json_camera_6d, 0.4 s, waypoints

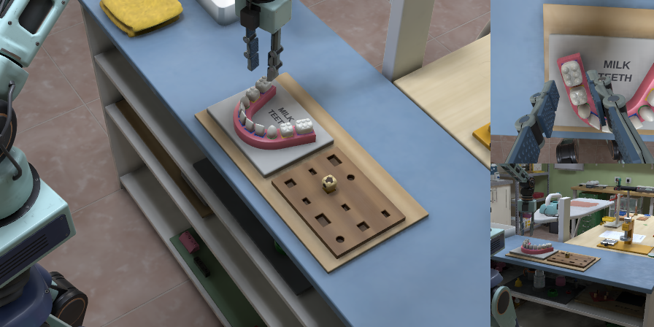R 36 -200 1660, 1 65 76, 77 47 -42, 38. Base. Camera 1239, -2 -65 -76
{"arm": {"position": [0.036, -0.200, 1.660], "rotation": [0.633, -0.593, 0.497, 0.774, 0.474, -0.420], "gripper": 0.038}, "base": [0.000, 0.000, 0.000]}

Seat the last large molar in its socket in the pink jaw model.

{"arm": {"position": [0.015, -0.225, 1.601], "rotation": [0.625, -0.600, 0.500, 0.780, 0.469, -0.414], "gripper": 0.086}, "base": [0.000, 0.000, 0.000]}
